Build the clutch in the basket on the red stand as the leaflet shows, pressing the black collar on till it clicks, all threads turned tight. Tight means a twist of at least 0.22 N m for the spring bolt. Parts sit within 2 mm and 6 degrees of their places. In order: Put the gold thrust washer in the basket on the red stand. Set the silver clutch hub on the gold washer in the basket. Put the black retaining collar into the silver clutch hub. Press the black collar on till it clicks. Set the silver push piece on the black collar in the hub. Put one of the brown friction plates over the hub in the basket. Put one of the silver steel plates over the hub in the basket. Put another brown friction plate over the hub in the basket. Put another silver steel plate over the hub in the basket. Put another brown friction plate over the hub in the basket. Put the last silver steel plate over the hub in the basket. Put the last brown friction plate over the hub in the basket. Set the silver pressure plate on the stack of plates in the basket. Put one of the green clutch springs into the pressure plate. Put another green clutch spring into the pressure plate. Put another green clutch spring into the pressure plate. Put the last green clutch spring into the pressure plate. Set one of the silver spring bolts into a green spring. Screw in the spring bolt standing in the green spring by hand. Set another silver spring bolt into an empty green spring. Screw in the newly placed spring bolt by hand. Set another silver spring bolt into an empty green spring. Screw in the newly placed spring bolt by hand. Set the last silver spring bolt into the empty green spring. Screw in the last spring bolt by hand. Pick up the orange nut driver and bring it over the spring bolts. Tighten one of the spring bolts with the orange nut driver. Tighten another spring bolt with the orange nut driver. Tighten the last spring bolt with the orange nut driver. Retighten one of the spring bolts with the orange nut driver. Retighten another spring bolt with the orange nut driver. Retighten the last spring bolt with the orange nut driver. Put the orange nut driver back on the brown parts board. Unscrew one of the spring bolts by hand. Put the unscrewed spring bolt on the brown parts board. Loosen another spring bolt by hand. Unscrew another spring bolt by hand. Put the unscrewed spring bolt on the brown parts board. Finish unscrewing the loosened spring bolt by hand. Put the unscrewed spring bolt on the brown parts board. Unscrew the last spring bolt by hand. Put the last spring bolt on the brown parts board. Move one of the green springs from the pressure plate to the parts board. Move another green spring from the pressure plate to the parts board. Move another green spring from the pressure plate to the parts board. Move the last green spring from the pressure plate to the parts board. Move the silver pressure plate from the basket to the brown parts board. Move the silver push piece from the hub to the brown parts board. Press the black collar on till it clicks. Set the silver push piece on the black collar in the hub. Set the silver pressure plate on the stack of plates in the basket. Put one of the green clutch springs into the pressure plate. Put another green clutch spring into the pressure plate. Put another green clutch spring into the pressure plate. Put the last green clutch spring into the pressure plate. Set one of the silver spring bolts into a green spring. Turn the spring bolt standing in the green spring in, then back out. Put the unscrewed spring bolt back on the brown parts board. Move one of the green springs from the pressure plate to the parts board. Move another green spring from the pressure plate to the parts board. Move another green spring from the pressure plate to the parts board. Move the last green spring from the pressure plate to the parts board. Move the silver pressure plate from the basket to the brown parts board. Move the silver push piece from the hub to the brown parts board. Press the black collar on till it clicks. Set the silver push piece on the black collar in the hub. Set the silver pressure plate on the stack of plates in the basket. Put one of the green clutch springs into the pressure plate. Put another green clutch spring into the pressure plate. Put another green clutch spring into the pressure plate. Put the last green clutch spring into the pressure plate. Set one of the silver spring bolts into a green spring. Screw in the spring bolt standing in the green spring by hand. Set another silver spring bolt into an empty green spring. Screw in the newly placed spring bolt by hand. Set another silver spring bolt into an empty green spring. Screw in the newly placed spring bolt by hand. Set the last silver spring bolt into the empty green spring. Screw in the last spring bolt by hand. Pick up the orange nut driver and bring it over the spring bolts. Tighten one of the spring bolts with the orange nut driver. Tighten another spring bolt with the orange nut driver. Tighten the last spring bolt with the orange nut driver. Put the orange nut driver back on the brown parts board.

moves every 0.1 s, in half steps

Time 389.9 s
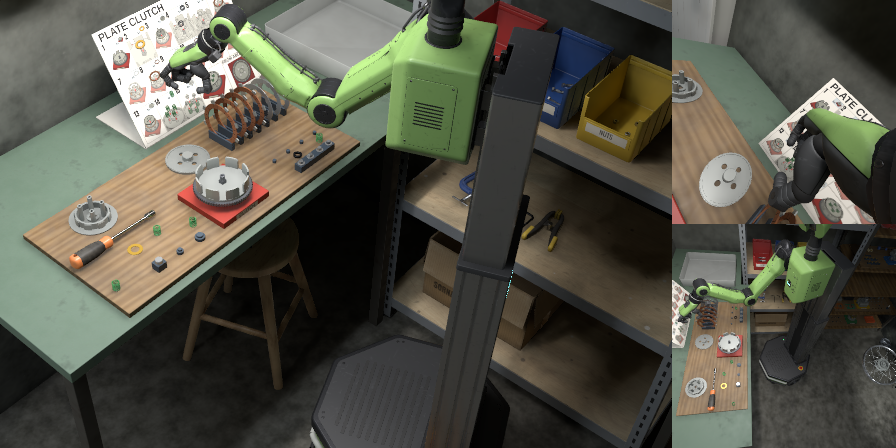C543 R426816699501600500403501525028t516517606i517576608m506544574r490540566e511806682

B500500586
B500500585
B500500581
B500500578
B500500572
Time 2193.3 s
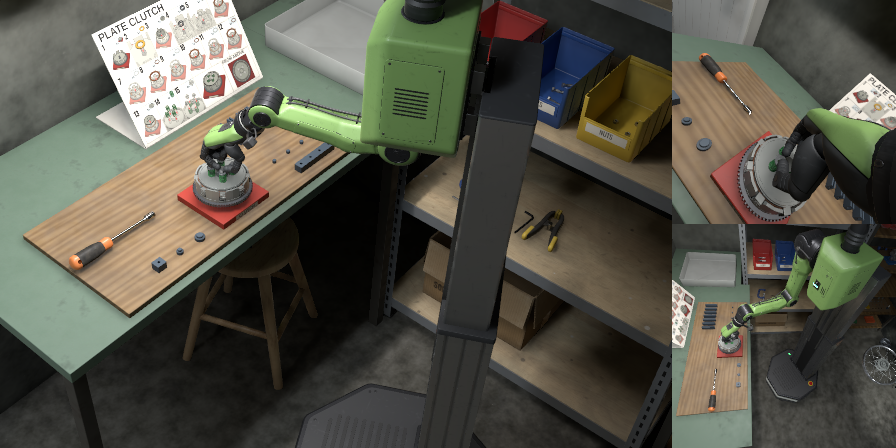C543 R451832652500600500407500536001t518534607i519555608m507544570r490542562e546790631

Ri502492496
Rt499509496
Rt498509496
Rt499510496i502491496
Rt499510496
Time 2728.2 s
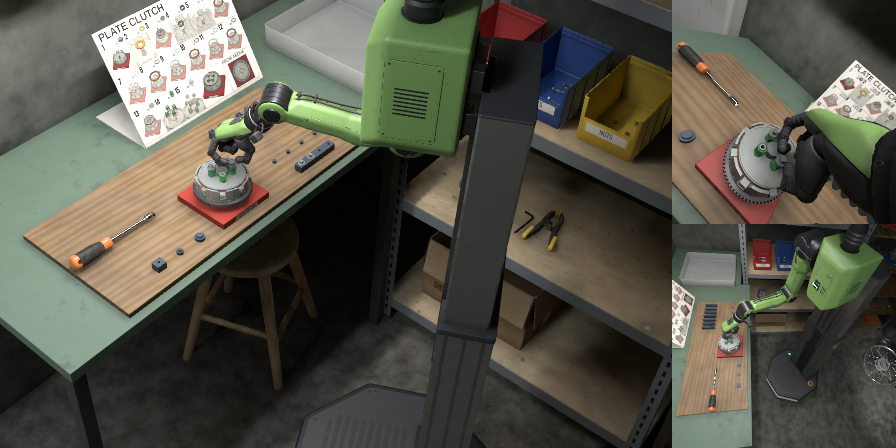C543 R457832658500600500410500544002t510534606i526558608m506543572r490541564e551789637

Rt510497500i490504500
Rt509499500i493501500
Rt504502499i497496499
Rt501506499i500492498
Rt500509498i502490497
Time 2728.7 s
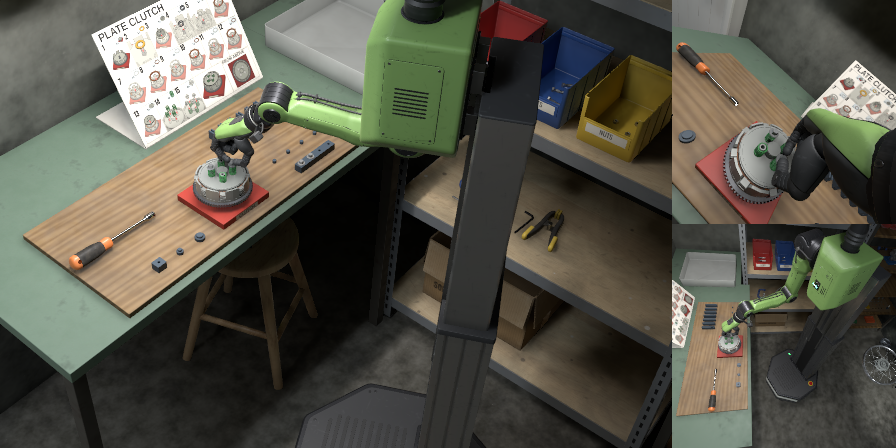C543 R457832658500600500410500544000t520535606i518557608m506543572r490541564e551789637

Rt498507498
hold
Rt498507497
Rt498507497i501492496
Rt497507497
Rt497508496i502492496
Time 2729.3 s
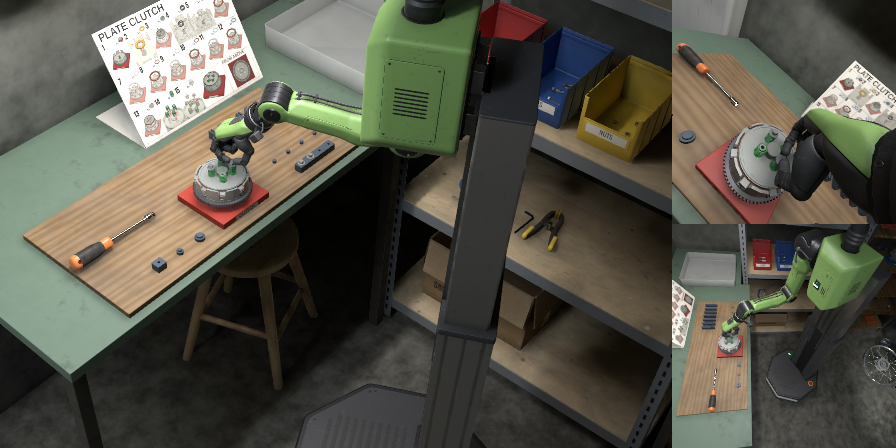C543 R457832658500600500410500544000t516536607i520557609m506543572r490541564e551789637

Rt497509496
Ri502491496
hold
Rt496501500i502499500
Rt495498500i503503500
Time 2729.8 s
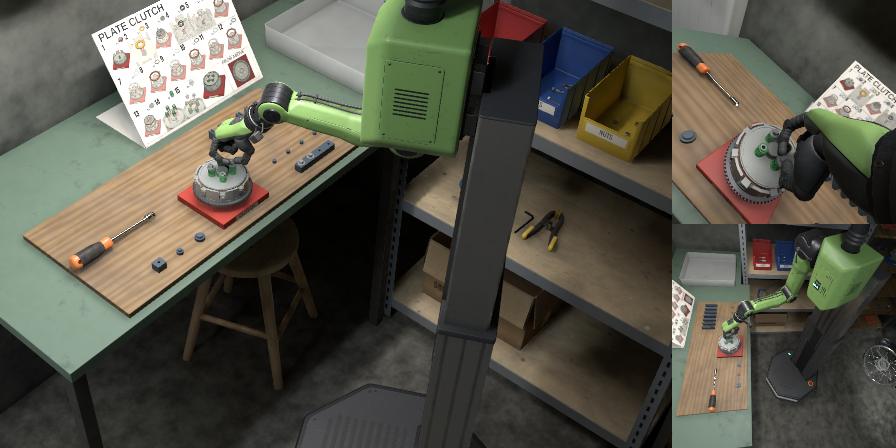C543 R457832658500600500410500544000t511537607i526554608m506543572r490541564e551789637

Ri503504500
Rt500497500i501505500
Rt505497499i495505500
Rt510497499i491504500
Rt510498500i492502500
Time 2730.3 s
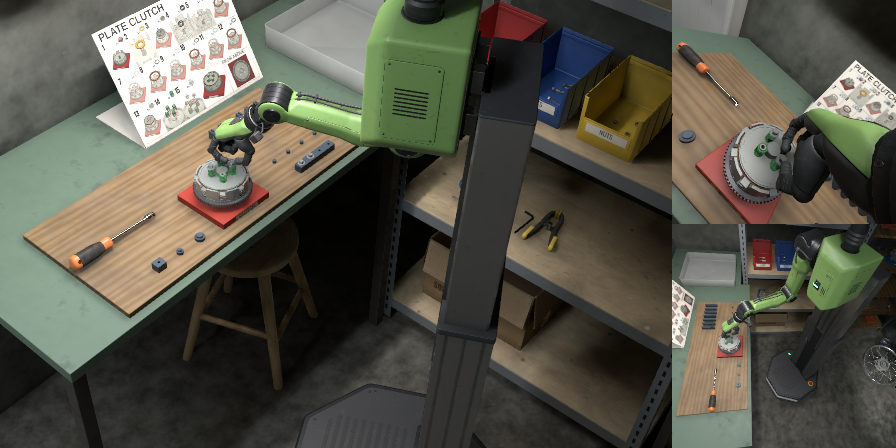C543 R457832658500600500410500544004t516533606i521561608m506543572r490541564e551789637

Rt506501500i495498500
Rt502504499i499494498
Rt500508498i501490497
Rt498507498i501491497
Rt498507498
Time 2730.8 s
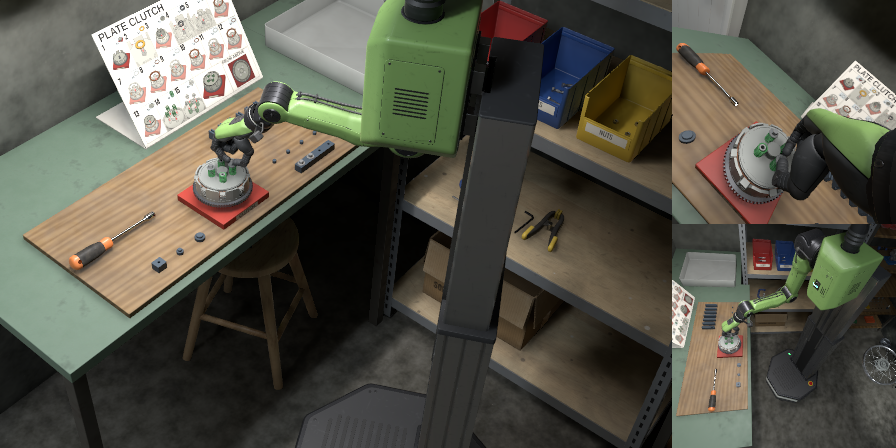C543 R457832658500600500410500544000t519535607i518557608m506543572r490541564e551789637

Rt498507497i502493497
Rt498507496
Rt498507496i503492496
Rt498508496
Rt498509497
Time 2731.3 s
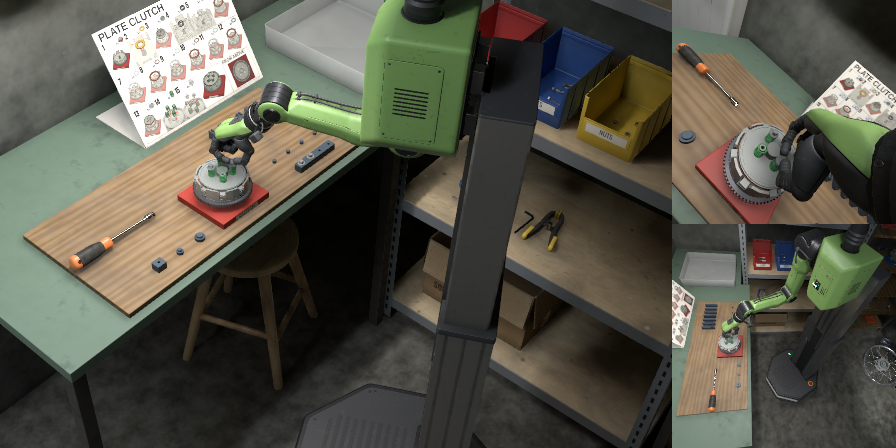C543 R457832658500600500410500544000t515536606i522555608m506543572r490541564e551789637

Ri500493497
Rt499509497i500492497
Rt496501499i503498499
Rt495499499i504501499
Rt494498499i503503499
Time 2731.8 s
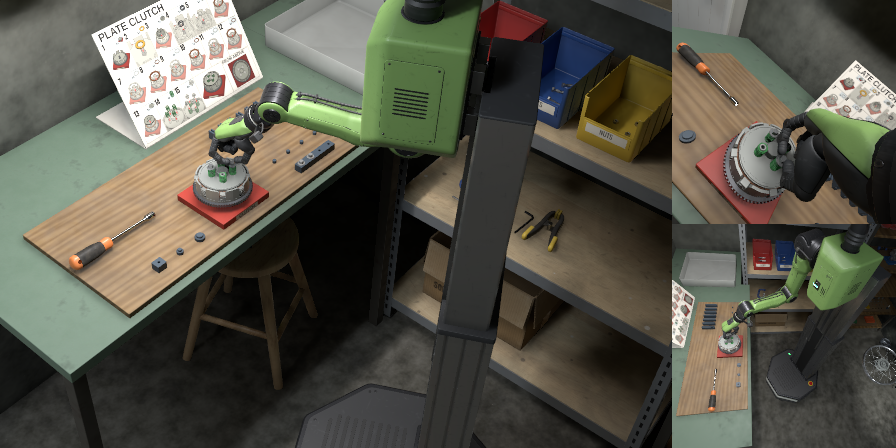C543 R457832658500600500410500544000t510537606i527555608m506543572r490541564e551789637

Rt498497500i502504500
Rt503497500i497505500
Rt509497500i492504500
Rt511497500i491503500
Rt508499500i494500500
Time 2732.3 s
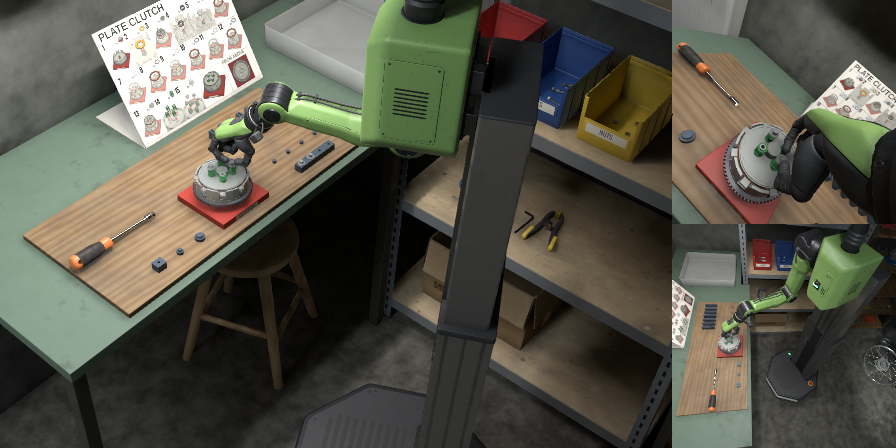C543 R457832658500600500410500544005t518533606i519561608m506543572r490541564e551789637

Rt504503499i498496499
Rt500507498i500492498
Rt499509498i501490498
Rt498506498
Rt498507497i501493497
Ri502493496
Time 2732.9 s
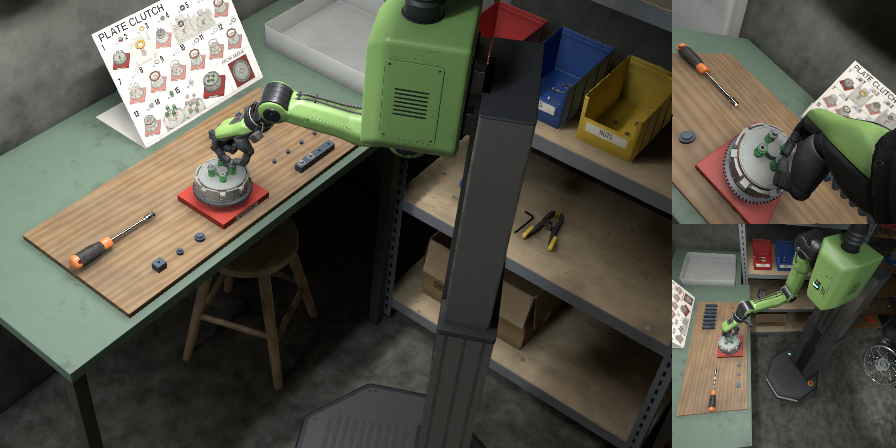C543 R457832658500600500410500544000t519535607i518557609m506543572r490541564e551789637

Rt497507496
Rt497508496i503492496
Rt497508497
Rt498509497i502492496
Ri500492496
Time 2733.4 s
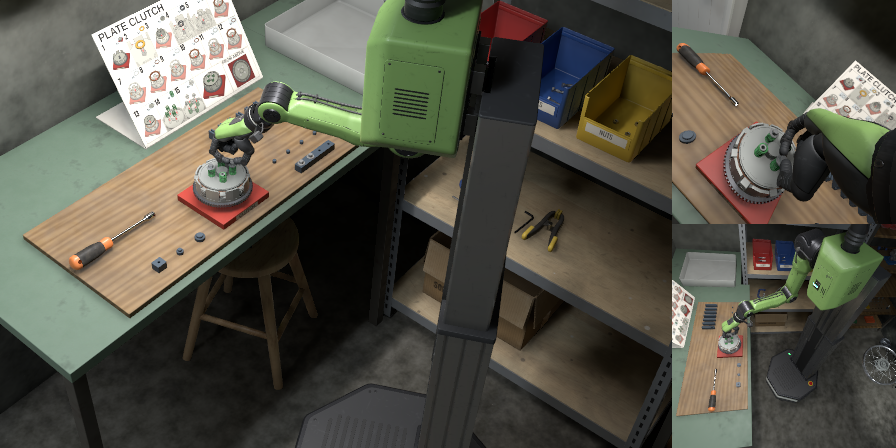C543 R457832658500600500410500544000t514537607i524555608m506543572r490541564e551789637

Rt499509497
Rt495500500i502500500
Rt494498499i504502500
Ri504503500
Rt501497500i500505500
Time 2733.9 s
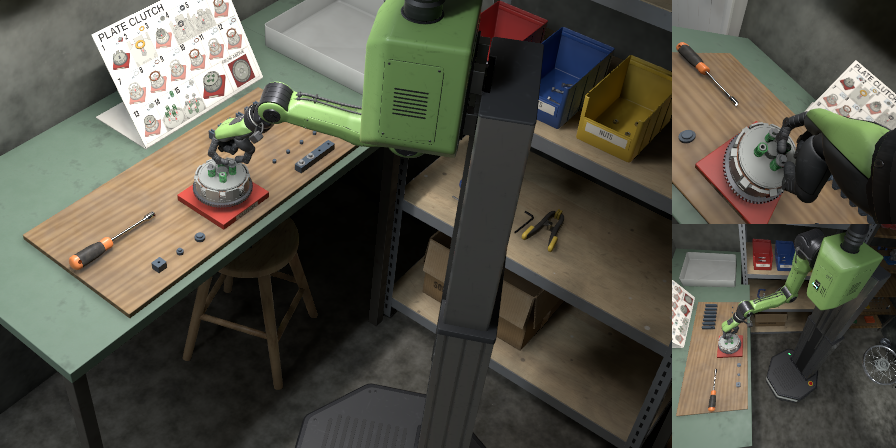C543 R457832658500600500410500544000t508536606i528557608m506543572r490541564e551789637

Rt507497500i494505500
Rt510497500i490504500
Rt509498500i492501500
Rt505501499i496497499
Rt502505498i500493498
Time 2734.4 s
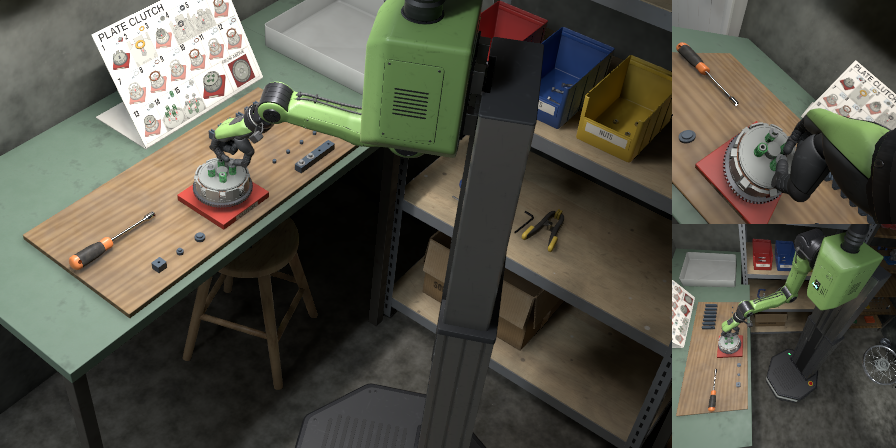C543 R457832658500600500410500544003t520534606i518560608m506543572r490541564e551789637

Rt500508497i501490497
Rt499507498i502491497
Rt498507498
hold
Rt498507497
Rt498508496i502492496
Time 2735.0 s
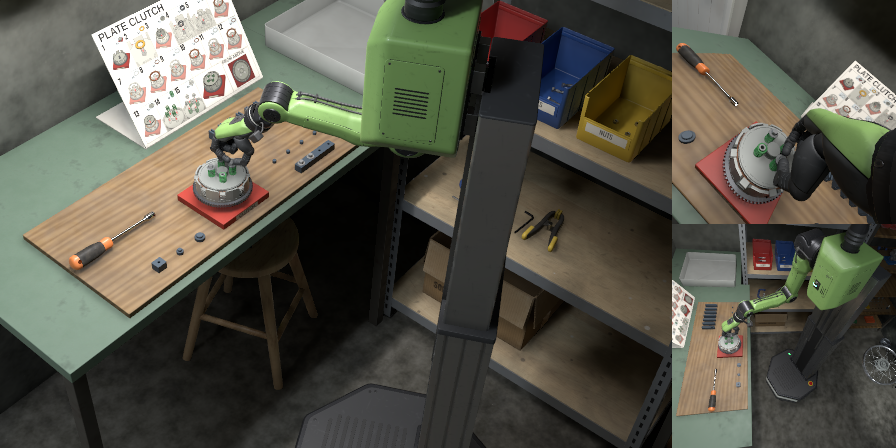C543 R457832658500600500410500544000t518536607i519557609m506543572r490541564e551789637

Rt497508496
Rt497509497i502492496
Ri501492496
Rt499509497i500492496
Rt496501500i501499500
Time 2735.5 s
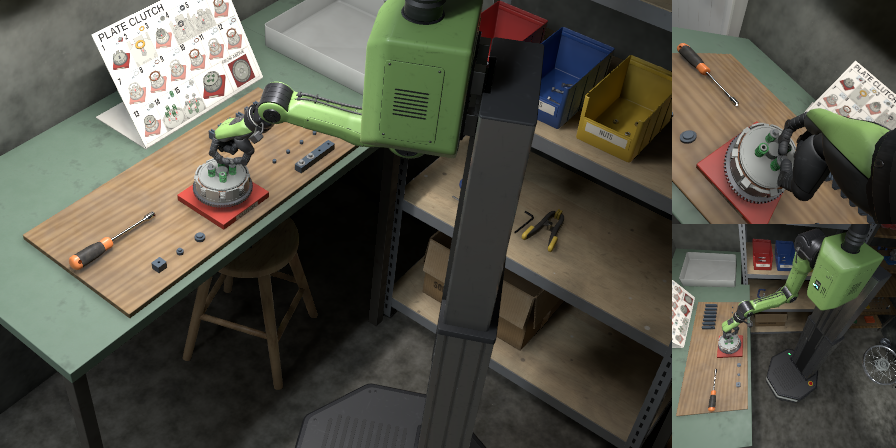C543 R457832658500600500410500544000t514537607i525554608m506543572r490541564e551789637

Rt495499499i502502500
Rt495497499i503504500
Rt499497500i501504500
Rt504497500i496505500
Rt509497500i491504500
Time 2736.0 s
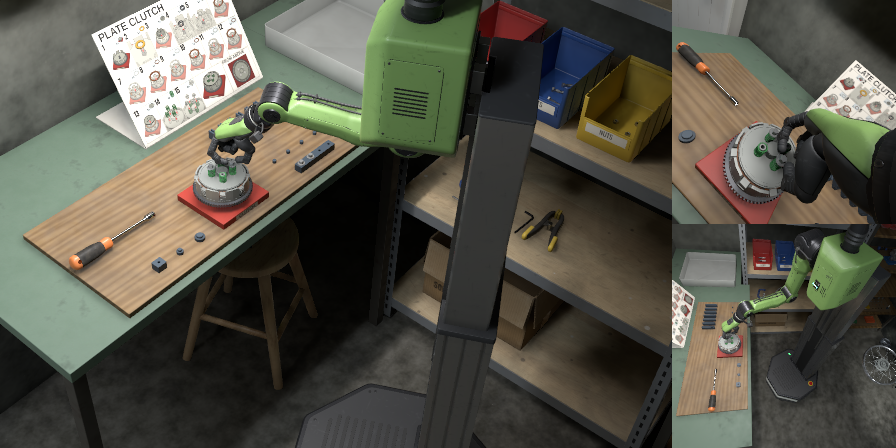C543 R457832658500600500410500544001t510535606i526558608m506543572r490541564e551789637

Rt510497500i491503500
Rt507500500i495499500
Rt503503499i499495499
Rt500508498i501491498
Rt500508497i501491497
